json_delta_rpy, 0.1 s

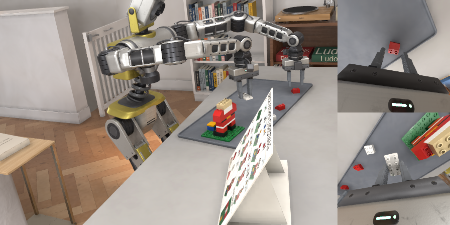R 467 87 130, 1 0 -100, -49 -87 -1, 31. L 517 470 52, 0 0 -100, 77 64 0, 46. Base. Camera 1234 -1235 717, -62 69 -38, 77 62 -13

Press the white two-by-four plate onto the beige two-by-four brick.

{"right": {"position": {"x": -4.1, "y": -18.4, "z": 14.7}, "rotation": {"roll": 0.1, "pitch": -0.2, "yaw": -9.0}, "grip": 0.19}}
